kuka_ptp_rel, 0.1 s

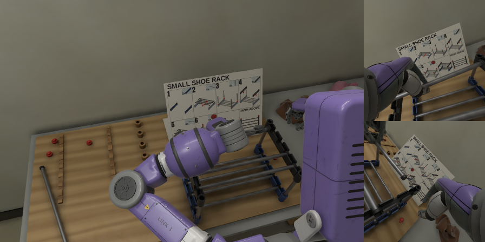R joints 127 71 -81 122 84 -70 29, 483 -216 245, 0 0 -100, 91 42 0, 12, tips 15 28 124, 15 66 126, 7 44 74, -10 40 66. L joints 114 41 -64 128 63 -98 90, 473 61 256, 2 -23 -97, -99 -11 0, 1, tips 15 -35 124, 16 -57 126, 7 -45 63, -10 -43 56. Torso joints 388. Base. Camera 18 352 982, 60 -19 -77, -26 -96 3

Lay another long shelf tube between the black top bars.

R: PTP_REL {A1 0.02, A2 -0.05, A3 0.00, A4 0.02, A5 -0.02, A6 -0.03, A7 0.06}
R: GRIP(11.2)
L: PTP_REL {A1 -0.41, A2 -1.13, A3 -0.69, A4 1.33, A5 -1.00, A6 0.75, A7 0.66}
L: GRIP(0.0)
